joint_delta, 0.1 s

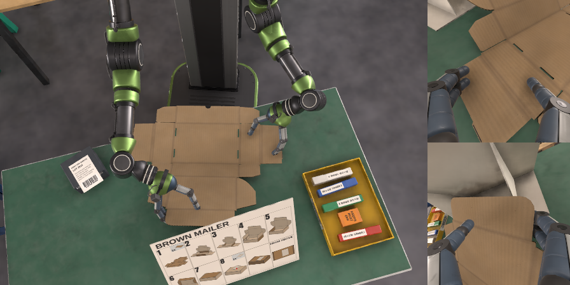R joints -5 33 50 78 -72 42, 754 2 942, 58 53 -62, 37 -85 -38, 87, tips 0 -53 146, 12 52 147, -12 51 147. L joints 34 -7 90 52 -108 4, 451 252 821, 63 -42 -65, -60 -79 -7, 100, tips 0 59 145, 12 -58 147, -12 -58 147. Torso joints 684. Base. Camera 1007 178 2210, -36 -7 -93, -9 100 -4

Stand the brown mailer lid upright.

R522462640543419653501t500500500m500500500 L496500492491509497499t500500500i500500501m500501500 T499 B500500500
